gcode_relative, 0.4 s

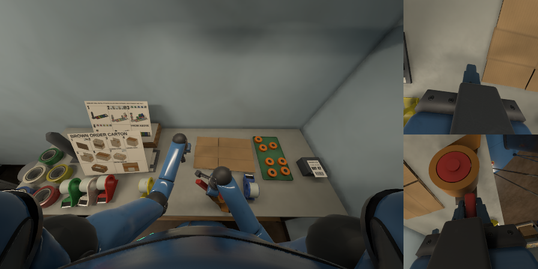R 307 -40 173, 4 17 -98, -97 24 0, 27. L 578 115 102, 24 -1 -97, -7 -100 0, 0. Base. Head 0 52. Camera 105 1 904, 61 0 -79, 0 -100 0

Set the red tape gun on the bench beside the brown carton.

T1 G91 G1 X9.9 Y41.8 Z-42.8 A-3.8 B0.9 C-0.3 S0.0
